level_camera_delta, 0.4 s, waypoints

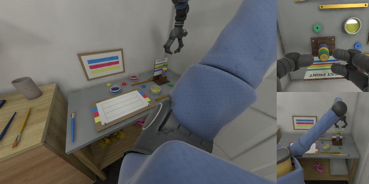R 277 206 787, -2 100 0, -92 -1 -39, 32, tips 0 -28 158, 15 26 160, -15 26 160. Base. Head -63 37. Camera 505, 0 61 79, 100 0 0

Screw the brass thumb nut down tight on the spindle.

done
